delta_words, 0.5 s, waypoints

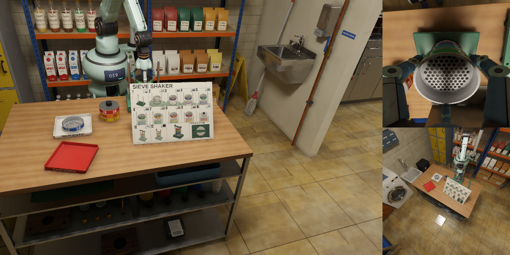R -218 720 1461, -1 100 1, 96 1 -27, 99, tips 0 -57 147, 50 28 147, -50 29 147. Base. Camera 879, 5 57 82, 100 -8 0

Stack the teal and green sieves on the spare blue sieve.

R left 39 up 40 away 49 tipaway 0 close 15t500517499i478488498m522488498 B500500500
